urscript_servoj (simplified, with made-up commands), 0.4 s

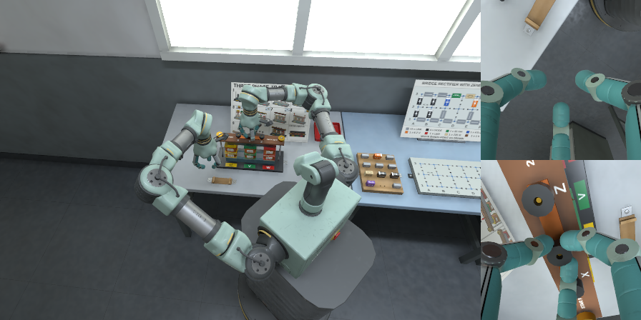R joints 96 41 -81 103 -128 127 115, 488 -208 200, 0 0 -100, 12 99 0, 16, tips 0 -16 145, 15 0 143, -9 15 144. L joints 121 18 -107 96 -92 98 -123, 472 51 250, 0 0 -100, -96 -27 0, 33, tips 0 25 147, 21 -12 147, -21 -12 146. Torso joints 317. Base. Camera -120 389 1175, 45 -39 -81, -69 -72 -3
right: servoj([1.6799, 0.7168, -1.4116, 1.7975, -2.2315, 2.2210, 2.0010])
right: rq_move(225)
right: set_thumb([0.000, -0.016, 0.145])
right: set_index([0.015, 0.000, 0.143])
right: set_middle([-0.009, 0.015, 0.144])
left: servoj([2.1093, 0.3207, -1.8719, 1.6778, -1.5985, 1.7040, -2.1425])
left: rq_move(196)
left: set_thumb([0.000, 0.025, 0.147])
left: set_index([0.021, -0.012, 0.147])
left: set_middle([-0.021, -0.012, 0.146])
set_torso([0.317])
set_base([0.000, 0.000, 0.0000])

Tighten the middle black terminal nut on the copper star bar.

right: servoj([1.6782, 0.7140, -1.4064, 1.7881, -2.2392, 2.2254, 2.0357])
right: rq_move(254)
right: set_thumb([0.001, 0.003, 0.133])
right: set_index([-0.014, 0.003, 0.128])
right: set_middle([0.005, -0.016, 0.125])
left: servoj([2.1073, 0.3188, -1.8732, 1.6729, -1.5985, 1.7043, -2.1460])
left: set_thumb([0.000, 0.025, 0.146])
left: set_index([0.020, -0.013, 0.147])
left: set_middle([-0.022, -0.012, 0.146])
set_base([0.000, 0.000, -0.0001])
